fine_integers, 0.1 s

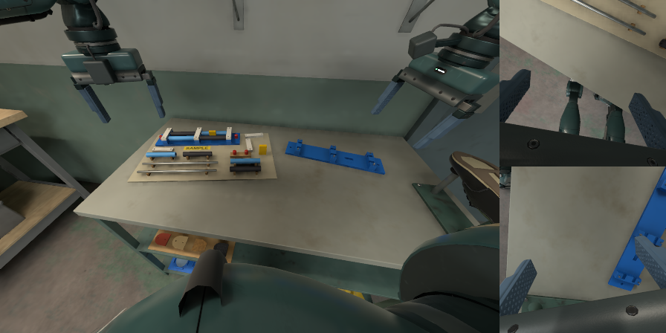R 363 -394 1091, 12 12 -98, 99 7 13, 110. L 517 174 1096, 0 0 -100, 0 -100 0, 110. Base. Head -12 44. Camera 110 -16 1273, 71 -14 -69, -20 -98 0
36289,-39440,109095,21238,22891,2756,11000,51718,17402,109627,31408,5,-7,11000,0,0,0,-2007,7599

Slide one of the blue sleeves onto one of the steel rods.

35765,-41004,108024,25314,19071,3476,11000,51729,17406,109601,31415,5,-3,11000,-10,10,1,-2008,7595
